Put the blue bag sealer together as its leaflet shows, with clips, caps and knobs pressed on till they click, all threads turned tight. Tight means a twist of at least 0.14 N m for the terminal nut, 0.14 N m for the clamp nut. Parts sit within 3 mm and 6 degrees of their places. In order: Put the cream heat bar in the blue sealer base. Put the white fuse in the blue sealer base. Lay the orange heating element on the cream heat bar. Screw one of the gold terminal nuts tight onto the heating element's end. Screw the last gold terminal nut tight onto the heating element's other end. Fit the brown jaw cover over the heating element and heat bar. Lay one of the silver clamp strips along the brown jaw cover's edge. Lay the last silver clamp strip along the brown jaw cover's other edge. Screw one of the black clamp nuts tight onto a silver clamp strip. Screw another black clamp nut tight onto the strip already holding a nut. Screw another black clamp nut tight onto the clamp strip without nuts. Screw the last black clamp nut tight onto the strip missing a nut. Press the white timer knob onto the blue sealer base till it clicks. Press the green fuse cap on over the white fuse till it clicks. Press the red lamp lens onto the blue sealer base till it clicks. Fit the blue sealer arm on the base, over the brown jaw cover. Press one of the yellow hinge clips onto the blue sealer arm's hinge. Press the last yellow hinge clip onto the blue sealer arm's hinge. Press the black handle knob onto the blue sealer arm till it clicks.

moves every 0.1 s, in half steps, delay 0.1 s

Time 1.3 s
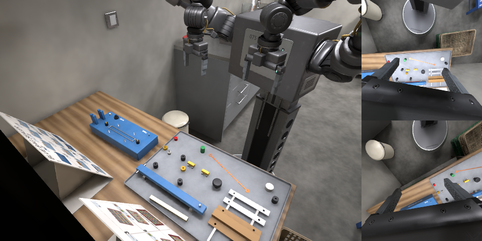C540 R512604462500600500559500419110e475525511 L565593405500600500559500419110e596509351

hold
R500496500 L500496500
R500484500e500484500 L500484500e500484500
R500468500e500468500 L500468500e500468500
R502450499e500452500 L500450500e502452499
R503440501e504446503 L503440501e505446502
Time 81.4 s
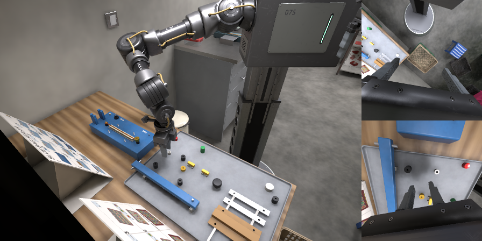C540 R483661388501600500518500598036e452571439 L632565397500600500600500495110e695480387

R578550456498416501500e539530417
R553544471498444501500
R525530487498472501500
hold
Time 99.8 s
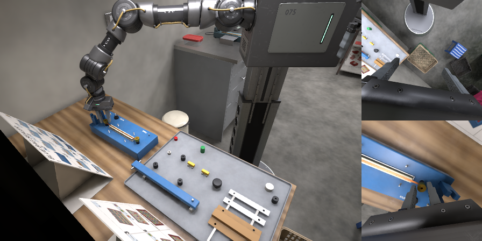C540 R403659440500600500401500486028e447547461 L633565397500600500600500495110e695481387

R502498499500416500500
R500498500
R500500500500492500500
R500500500
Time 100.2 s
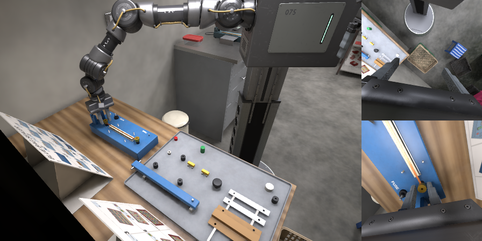C540 R403659440500600500425500433028e447547460 L633565397500600500600500495110e695481387

hold
R500500500500500500488
hold
hold
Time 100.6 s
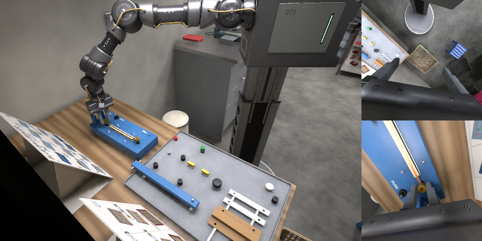C540 R403659440500600500426500433021e447547460 L632565397500600500600500495110e695481387

hold
R501500502500526500500
R501500502500570500492
R501500502500610500500
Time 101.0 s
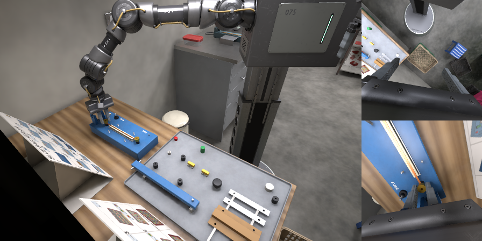C540 R403659440500600500420500440021e447547460 L633565397500600500600500495110e695481387

R501500502500626500500
R501500502500630500500
R501500502500632500500
R501500502500630500500
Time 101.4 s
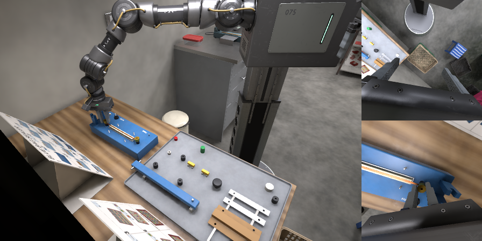C540 R403659440500600500401500516021e447547461 L633565397500600500600500495110e695481387

R501500502500632500500
R502498504500632500500
R504498503500632500500
R504498503499630498500
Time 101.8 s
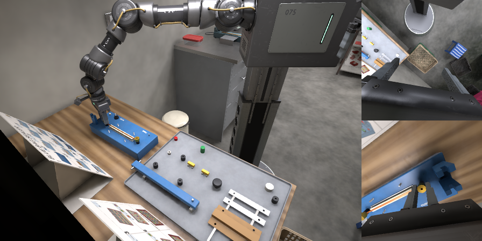C540 R403659440500600500447500585021e447547461 L632565397500600500600500495110e695481387

R504498503499630498500
R504498503499630498500
R504498503501630497500e500508504 Le500500500
R504498503501632497500
